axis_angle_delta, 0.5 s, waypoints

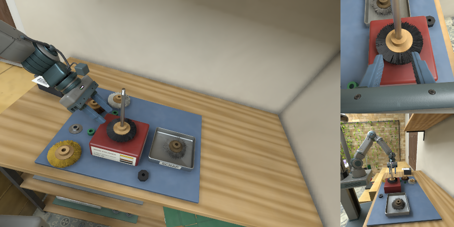R 452 -203 155, -12 -73 -67, -99 17 0, 44. Camera 51 -317 605, 70 -16 -70, -1 -98 22

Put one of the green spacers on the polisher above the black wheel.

position: 1.9 6.3 -7.7; rotation: -0.07 0.98 -0.19 0.2
